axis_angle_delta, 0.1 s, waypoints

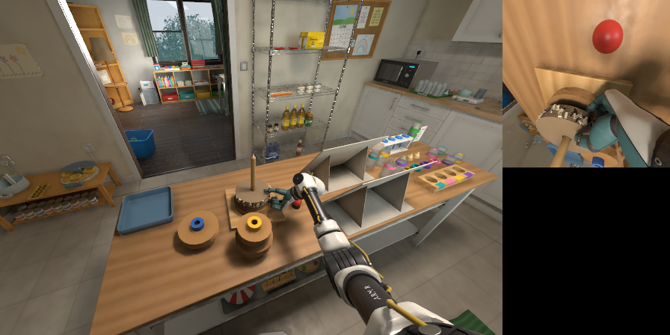R 617 -310 96, 64 75 -13, -8 -10 -99, 24, tips 15 19 125, 15 73 125, 6 44 74, -10 40 66, -21 39 60. Base. Head -20 36. Camera 81 -34 706, 75 -28 -60, -34 -94 0

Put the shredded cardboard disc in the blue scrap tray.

position: 0.0 0.1 -0.1; rotation: 0.73 -0.51 0.45 0.6; gripper: 1.4; thumb: 0.0 0.7 0.0; index: 0.0 -0.5 0.0; middle: 0.0 0.0 0.0; ring: 0.0 0.0 0.0; little: 0.0 0.0 -0.1
base: 0.0 0.0 0.1
head: 0.2 0.1
